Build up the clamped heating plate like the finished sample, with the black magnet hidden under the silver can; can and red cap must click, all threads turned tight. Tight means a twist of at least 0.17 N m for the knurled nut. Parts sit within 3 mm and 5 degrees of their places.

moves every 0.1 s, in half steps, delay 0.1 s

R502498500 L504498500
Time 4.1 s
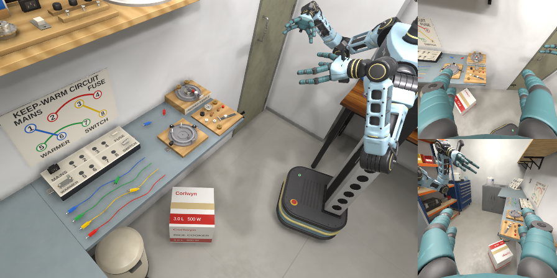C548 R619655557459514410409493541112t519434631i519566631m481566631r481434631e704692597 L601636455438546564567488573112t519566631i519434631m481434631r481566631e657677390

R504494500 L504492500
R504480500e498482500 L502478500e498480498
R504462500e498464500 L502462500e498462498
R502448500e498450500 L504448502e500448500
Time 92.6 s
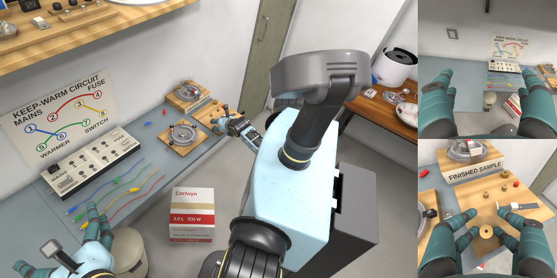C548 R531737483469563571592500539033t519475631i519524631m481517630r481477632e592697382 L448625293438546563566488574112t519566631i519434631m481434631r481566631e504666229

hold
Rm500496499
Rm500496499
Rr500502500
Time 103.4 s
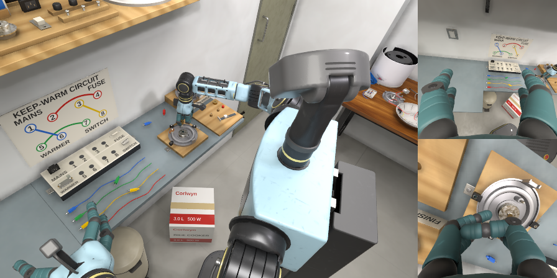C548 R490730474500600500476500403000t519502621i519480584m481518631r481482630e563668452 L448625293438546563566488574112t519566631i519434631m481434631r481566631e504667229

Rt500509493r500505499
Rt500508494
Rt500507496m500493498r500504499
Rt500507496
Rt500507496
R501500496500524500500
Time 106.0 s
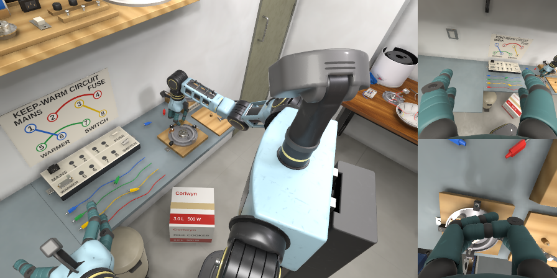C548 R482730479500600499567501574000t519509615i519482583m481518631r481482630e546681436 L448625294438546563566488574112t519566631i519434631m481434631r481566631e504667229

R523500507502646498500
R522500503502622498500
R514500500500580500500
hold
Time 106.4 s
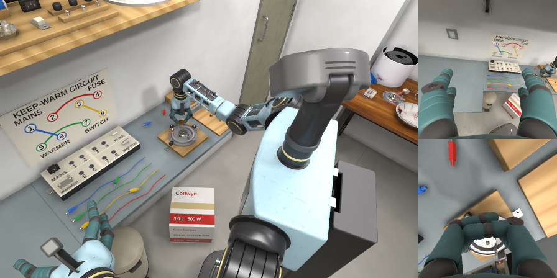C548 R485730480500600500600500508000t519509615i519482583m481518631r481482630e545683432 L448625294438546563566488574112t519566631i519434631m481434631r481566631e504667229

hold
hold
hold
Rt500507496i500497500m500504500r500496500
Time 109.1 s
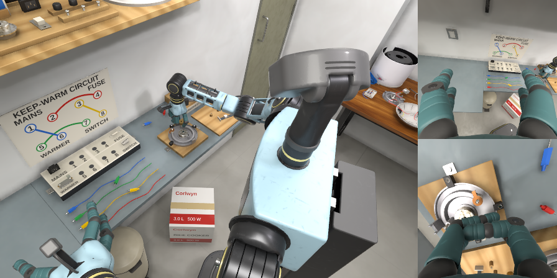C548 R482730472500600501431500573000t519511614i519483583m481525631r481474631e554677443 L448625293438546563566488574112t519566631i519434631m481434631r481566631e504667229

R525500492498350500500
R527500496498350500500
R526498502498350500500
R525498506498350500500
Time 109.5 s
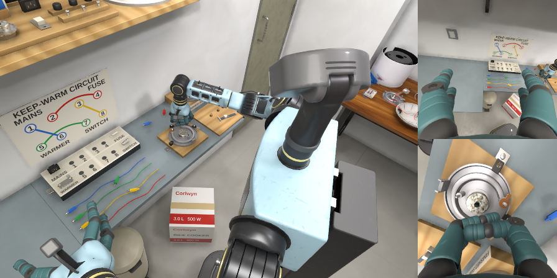C548 R486730471500600500400500498000t519511614i519483583m481526631r481474631e560674447 L448625294438546563566488574112t519566631i519434631m481434631r481566631e504667229

R525500510500350500500
R522500513500350500500
R518500517500348500500
R513498522498348500500
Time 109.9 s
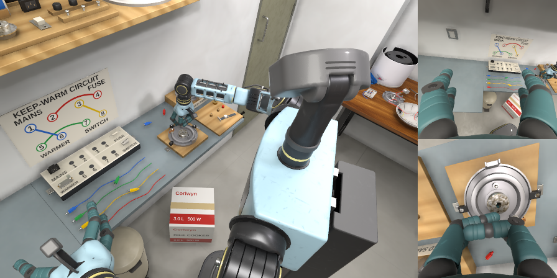C548 R490730472500600500435500424000t519511614i519483583m481526631r481474631e563670451 L448625294438546563566488574112t519566631i519434631m481434631r481566631e504667229

R509498523498348500500
R504498525500350500500
R499498522500350500500
R495498521500350500500
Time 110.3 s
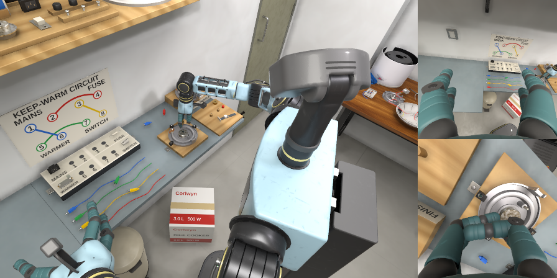C548 R491730476500600500512500401000t519511614i519483583m481526631r481474631e563666453 L448625294438546563566488574112t519566631i519434631m481434631r481566631e504667229

R489496521500348500500
R488498516500356500500
R488498510500394502500
hold
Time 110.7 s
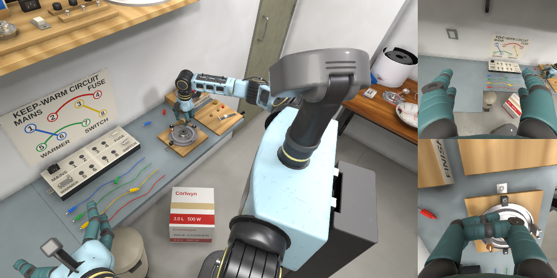C548 R489730479501600499580499441000t519511614i519483583m481526631r481474631e560664454 L448625294438546563566488574112t519566631i519434631m481434631r481566631e504667229

R500498502
R502498498502492500500
hold
hold
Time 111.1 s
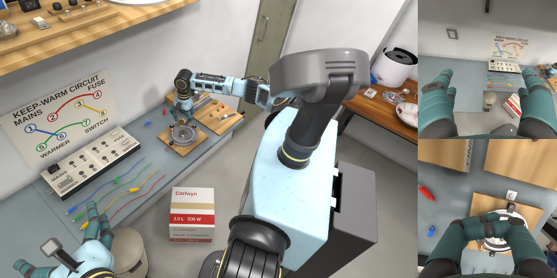C548 R488730480500600500590500456000t519511614i519483583m481526631r481474631e560664454 L448625294438546563566488574112t519566631i519434631m481434631r481566631e504667229

hold
R502500500m500497501r500503501
Rm500493498r500508498
Rm500492498
Rm500492498r500508498
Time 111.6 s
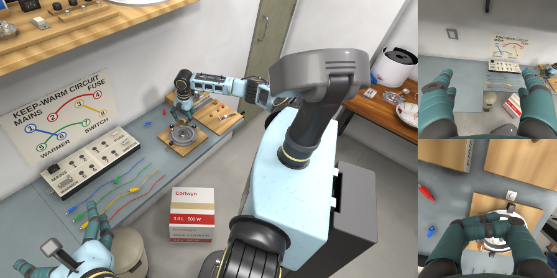C548 R488730480500600500590500456000t519511614i519483583m481522631r481478631e559664454 L448625294438546563566488574112t519566631i519434631m481434631r481566631e504667229

Rm500494499r500506499
Rm500495499r500506499
R502498498m500494499
Rr500506498
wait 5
R503498496
hold
hold
hold
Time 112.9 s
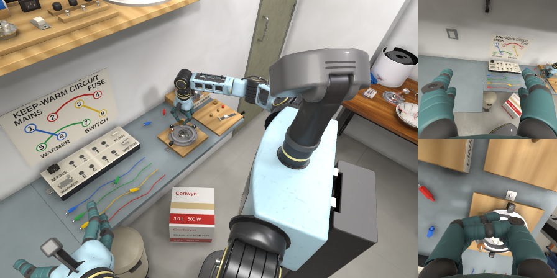C548 R488730480500600500590500456000t519511614i519483583m481517630r481481630e560664454 L448625294438546563566488574112t519566631i519434631m481434631r481566631e504667229

R507498493500546500500
R514498488500594500500
R517498482500630500500
R515498480500644500500
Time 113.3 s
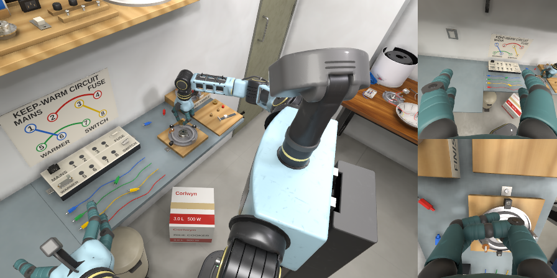C548 R490730478500600500566500425000t519511614i519483583m481517630r481481630e562665454 L448625294438546563566488574112t519566631i519434631m481434631r481566631e504667229

R511498477500650500500
R508498475500652500500
R502498474500652500500
R496498475500652500500
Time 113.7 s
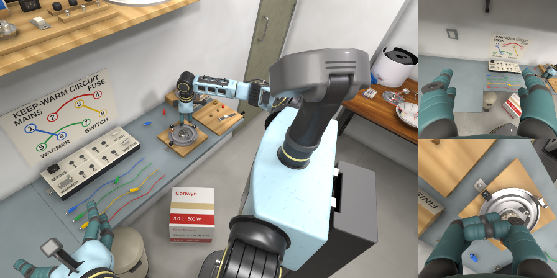C548 R491730475500600500490500401000t519511614i519483583m481517630r481481630e564668452 L448625294438546563566488574112t519566631i519434631m481434631r481566631e504667229

R491498478500652500500
R489500480500652500500
R484500484500652500500
R482500487500652500500
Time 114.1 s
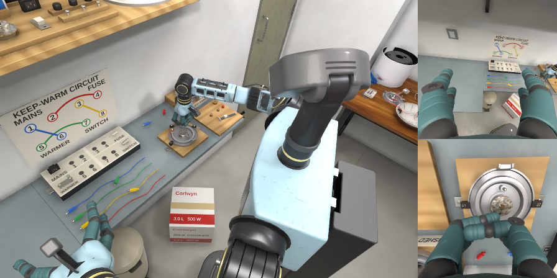C548 R489730471500600500419500441000t519511614i519483583m481518630r481482630e562672450 L448625293438546563566488574112t519566631i519434631m481434631r481566631e504667229

R479498491500654500500
R478500497502654500500
R480500501502652500500
R481500507502652500500
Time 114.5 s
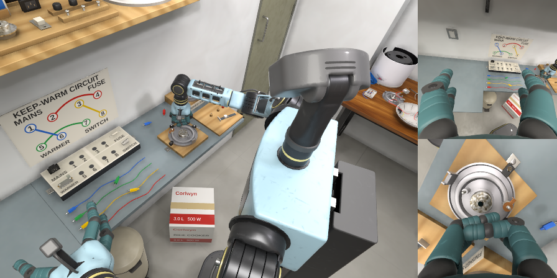C548 R485730471500600500402500521000t519511614i519483583m481518630r481482630e557676445 L448625293438546563566488574112t519566631i519434631m481434631r481566631e504667229

R482498512500652500500
R486498516500652500500
R489498519500652500500
R493498521502652500500
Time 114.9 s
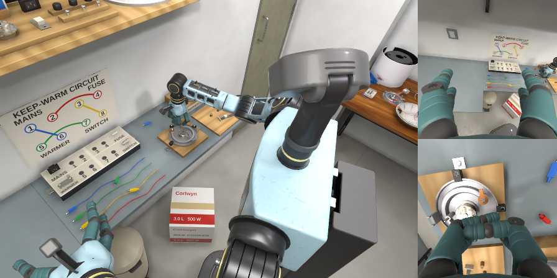C548 R482730473500600499451501587000t519511614i519483583m481518630r481482630e551678441 L448625294438546563566488574112t519566631i519434631m481434631r481566631e504667229

R499498522502652500500e474508482
R505500523502652500500e478506485
R509500522502652500500e482508483
R513498520502652500500e484510482
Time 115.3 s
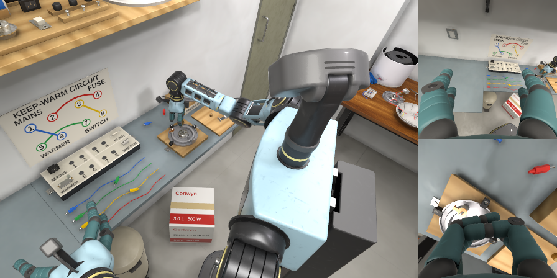C548 R481730477500600500532501595000t519511614i519483583m481518630r481482630e548680438 L448625294438546563566488574112t519566631i519434631m481434631r481566631e504667229

R518498517500652500500
R520500513500652500500
R525500510500652498500
R525498506500646498500
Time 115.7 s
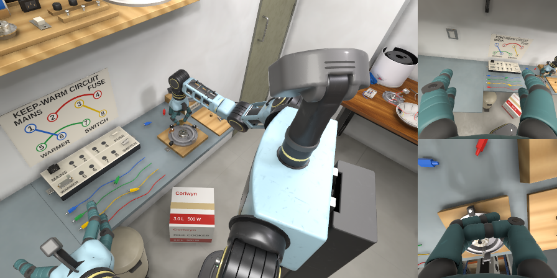C548 R484730480499600499592501539000t519511614i519483583m481518630r481482630e546682435 L448625294438546563566488574112t519566631i519434631m481434631r481566631e504667229

R520498501500606498500
hold
R506498499502524498500
hold
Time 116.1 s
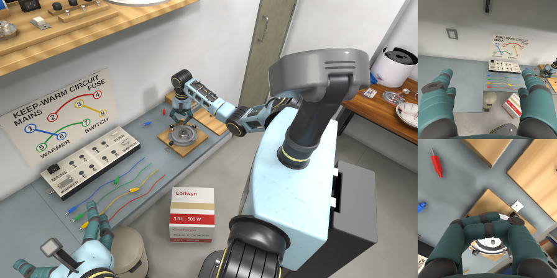C548 R486730480500600500600500495000t519511614i519483583m481518630r481482630e545684432 L448625294438546563566488574112t519566631i519434631m481434631r481566631e504667229

hold
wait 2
Rm500504500r500496500
Rm500503499r500497499
Rm500503499r500497499
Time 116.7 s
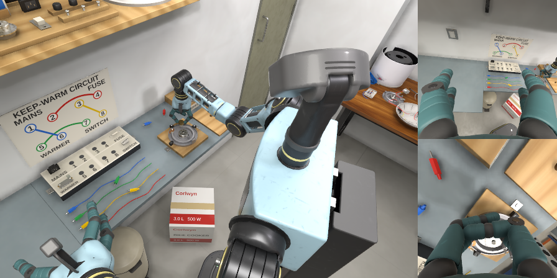C548 R486730480500600500600500494000t519511614i519483583m481519630r481480630e545684432 L448625294438546563566488574112t519566631i519434631m481434631r481566631e504667229

Rm500504500r500496500
Rt500507495m500505501r500495501
hold
hold
Rr500499501
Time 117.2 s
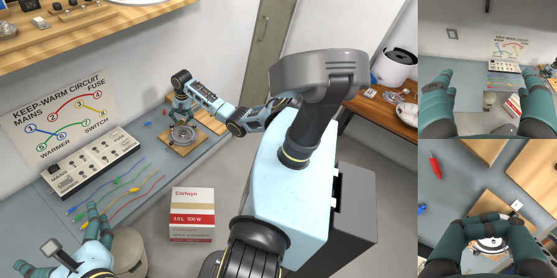C548 R486730480500600500600500494000t519511614i519483583m481525631r481475631e545684432 L448625293438546563566488574112t519566631i519434631m481434631r481566631e504667229

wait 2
R494500499500454502500
R486500498500408502500
R482500495500372500500
R483498491500358500500e508480531
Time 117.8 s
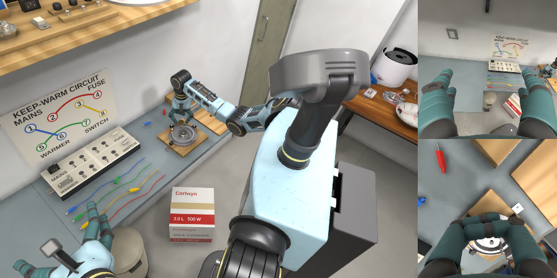C548 R485730480500600500598500522000t519511614i519483583m481525631r481475631e545682434 L448625293438546563566488574112t519566631i519434631m481434631r481566631e504667229

R484498486500352500500
R488500482498350500500
R491500478498350502500
R495498477498350502500
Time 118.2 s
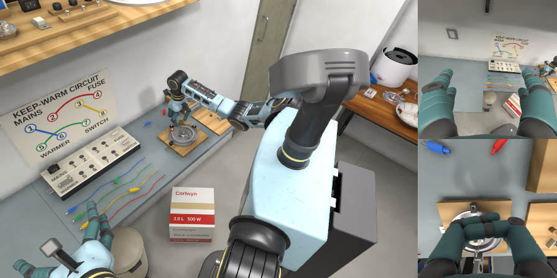C548 R482730478501600501551499586000t519511614i519483583m481525631r481475631e547680438 L448625294438546563566488574112t519566631i519434631m481434631r481566631e504667229

R499498476498350502500
R505498477500348500500
R511500477500348500500
R515500480498350500500
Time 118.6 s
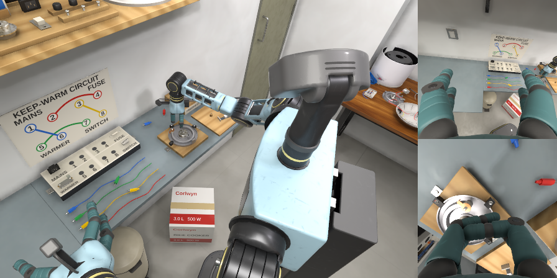C548 R481730474500600501470499595000t519511614i519483583m481525631r481475631e551679441 L448625293438546563566488574112t519566631i519434631m481434631r481566631e504667229

R517500482498350500500
R520500485498350500500
R524500489498350500500
R527498494498350500500
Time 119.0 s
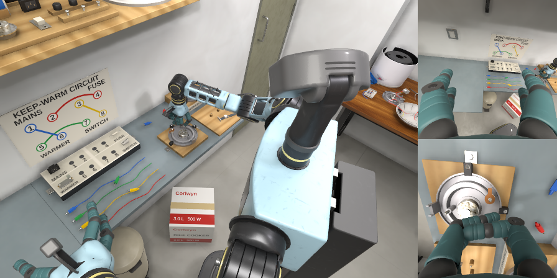C548 R484730471500600501409500542000t519511614i519483583m481525631r481475631e557676445 L448625293438546563566488574112t519566631i519434631m481434631r481566631e504667229

R526498500498350500500
R525500506500348500500
R525500510500348500500
R522500513500348500500
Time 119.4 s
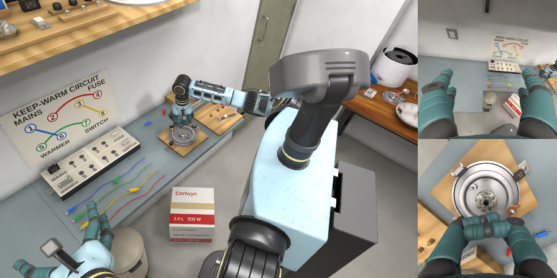C548 R488731471500600500408500461000t519511614i519483583m481525631r481475631e562673449 L448625294438546563566488574112t519566631i519434631m481434631r481566631e504667229

R520498517500350500500
R513498520500350500500
R509498522500350500500
R505498523500348500500
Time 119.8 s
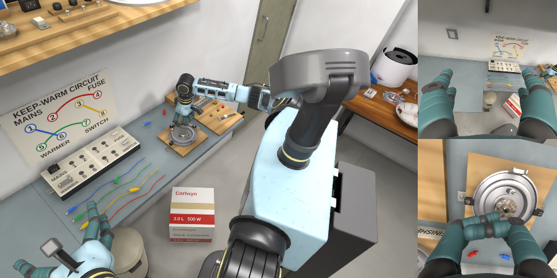C548 R490731474500600500467500406000t519511614i519483583m481525631r481475631e564668452 L448625294438546563566488574112t519566631i519434631m481434631r481566631e504667229

R501500522500348500500
R495498523500348500500
R491498521500350500500
R488498516500358500500
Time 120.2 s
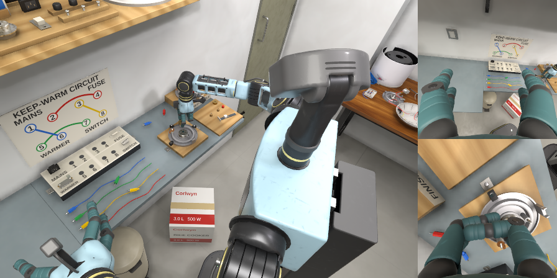C548 R490731478500600500548500412000t519511614i519483583m481525631r481475631e562665454 L448625294438546563566488574112t519566631i519434631m481434631r481566631e504667229

R490498511500396500500
R495498505502440500500
hold
hold
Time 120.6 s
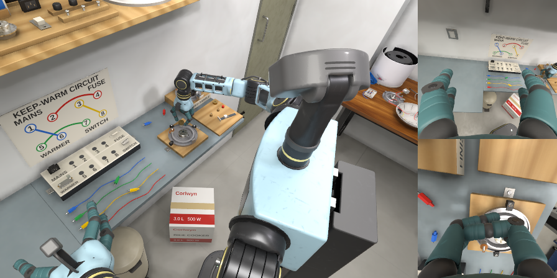C548 R488731480500600500587500450000t519511614i519483583m481525631r481475631e560664454 L448625294438546563566488574112t519566631i519434631m481434631r481566631e504667229

hold
hold
Rm500497501r500503501
Rm500493499r500507499
Rr500507499
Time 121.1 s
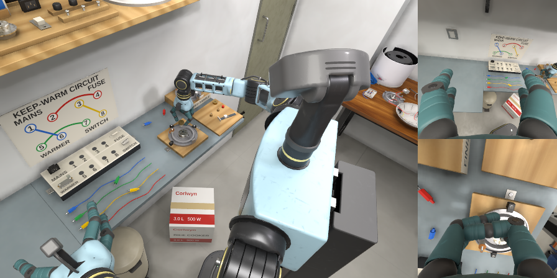C548 R488731480500600500588500452000t519511614i519483583m481524631r481476631e560664454 L448625294438546563566488574112t519566631i519434631m481434631r481566631e504667229

Rm500492498r500508498
Rm500493498r500507498
Rm500493498r500507498
Rm500493498r500507498
Rr500507498
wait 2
R507498495500546500500
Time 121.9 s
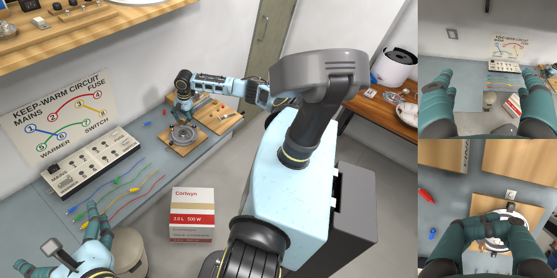C548 R488731480500600500588500452000t519511614i519483583m481518630r481481630e560664454 L448625294438546563566488574112t519566631i519434631m481434631r481566631e504667229

R514498488500592500500
R517498482500628500500
R515498478500644502500
R509498477500648500500
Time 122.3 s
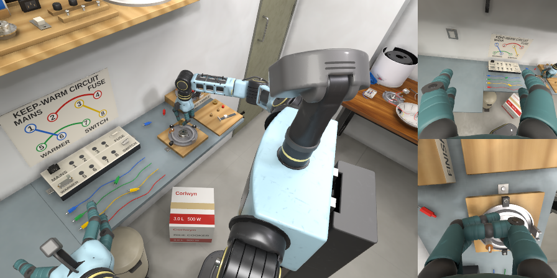C548 R490731478500600500556500417000t519511614i519483583m481518630r481482630e562666454 L448625294438546563566488574112t519566631i519434631m481434631r481566631e504667229

R506498475500650500500
R500498474500652500500
R496498475500652500500
R491498478500652500500
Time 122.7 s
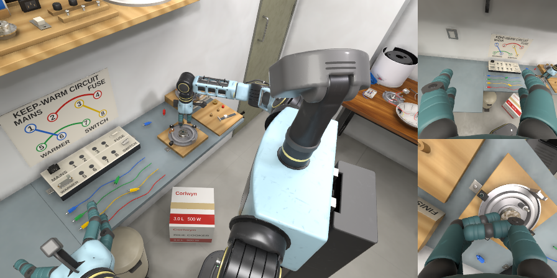C548 R490731474500600500476500403000t519511614i519483583m481518630r481482630e563669452 L448625294438546563566488574112t519566631i519434631m481434631r481566631e504667229

R487500480500652500500
R484498484500650500500
R482498487500650500500
R479498493500650500500
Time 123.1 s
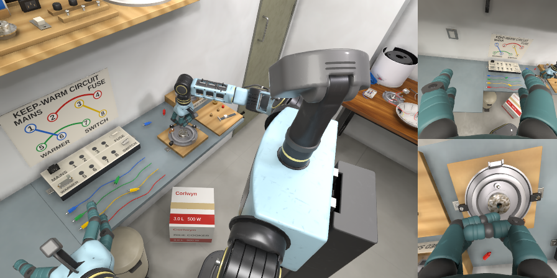C548 R488731471500600500412500452000t519511614i519483583m481518630r481482630e561673449 L448625293438546563566488574112t519566631i519434631m481434631r481566631e504667229

R478500499502652500500
R479500503502652500500e469516479
R481500507502652500500
R482498512502652500500
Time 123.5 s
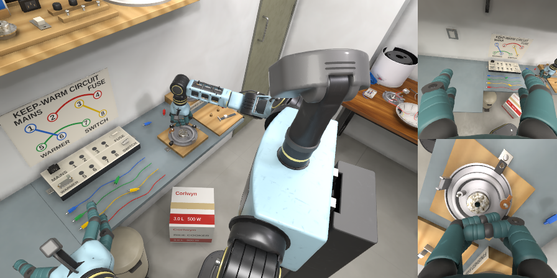C548 R484731471501600500406501533000t519511614i519483583m481518630r481482630e556676445 L448625293438546563566488574112t519566631i519434631m481434631r481566631e504667229

R486498516502650500500
R489498519502650500500
R493498521502650502500
R499498522502652500500
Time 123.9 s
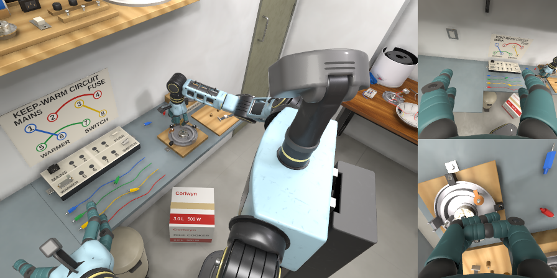C548 R481731474500600500461500592000t519511614i519483583m481518630r481482630e550678441 L448625294438546563566488574112t519566631i519434631m481434631r481566631e504667229

R503498523502652500500
R507498521500650500500
R513498520502650500500
R518498517502650500500
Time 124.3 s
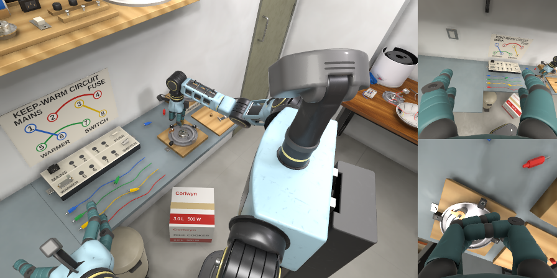C548 R481731478500600499543500590000t519511614i519483583m481518630r481482630e547680438 L448625294438546563566488574112t519566631i519434631m481434631r481566631e504667229

R520498513502650500500
R523500509500650500500
R524500503500644498500e495516477
R518498501500606498500e496510483
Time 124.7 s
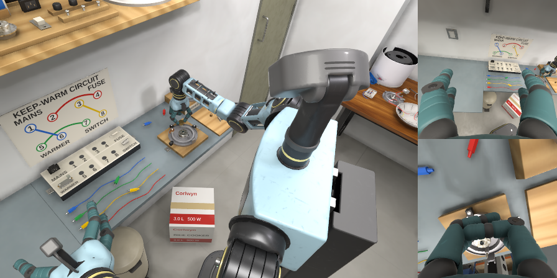C548 R484731480499600500596501529000t519511614i519483583m481518630r481482630e546683434 L448625294438546563566488574112t519566631i519434631m481434631r481566631e504667229

R512498500
hold
hold
R502498498500502500500
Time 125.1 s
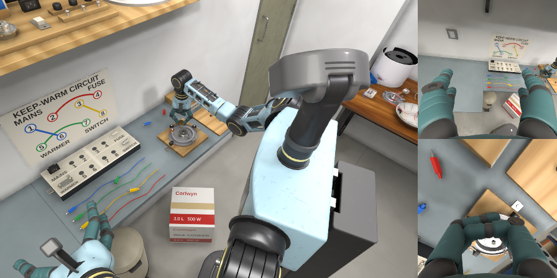C548 R486731480500600500600500494000t519511614i519483583m481518630r481482630e546684433 L448625294438546563566488574112t519566631i519434631m481434631r481566631e504667229

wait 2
Rm500504500r500496500
Rm500503499r500497499
Rm500503499r500497499
Rm500504500r500496500
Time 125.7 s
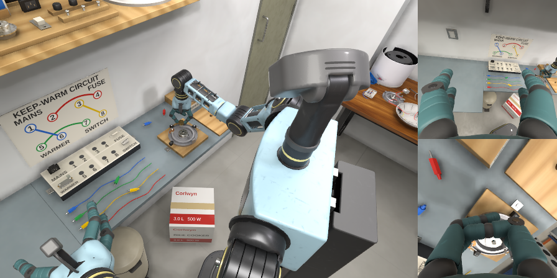C548 R486730480500600500600500494000t519511614i519483583m481520630r481480630e546684433 L448625294438546563566488574112t519566631i519434631m481434631r481566631e504667229

Rm500505501r500495501
hold
Rm500503501
hold
hold
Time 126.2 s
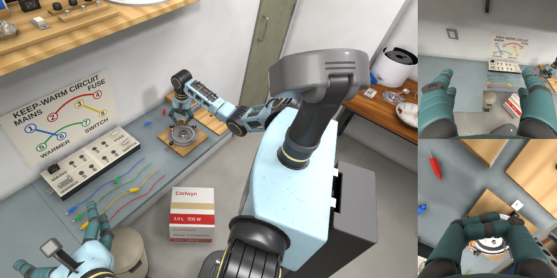C548 R486730480500600500600500494000t519511614i519483583m481525631r481475631e546684433 L448625294438546563566488574112t519566631i519434631m481434631r481566631e504667229

R494500499500454500500
R488500498500408500500
R482500495500370500500
R481498491500356502500
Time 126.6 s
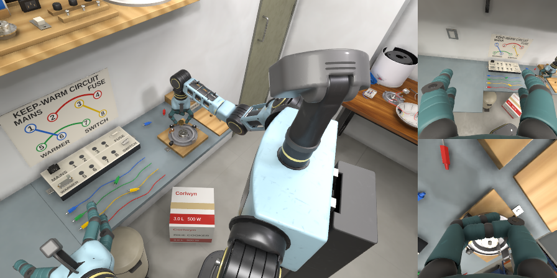C548 R484731480500600500595500531000t519511614i519483583m481525631r481475631e546682435 L448625293438546563566488574112t519566631i519434631m481434631r481566631e504667229

R484498486500352502500
R486498482500350502500
R491498478500350500500
R495498477498350500500
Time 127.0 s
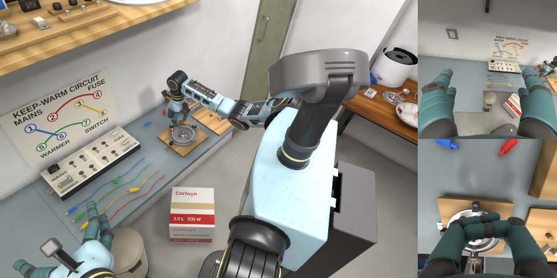C548 R481730477500600501541499591000t519511614i519483583m481525631r481475631e547680438 L448625293438546563566488574112t519566631i519434631m481434631r481566631e504667229

R499500476498350500500
R505500477498350500500e527486526
R511500477498350500500
R515500478498348500500
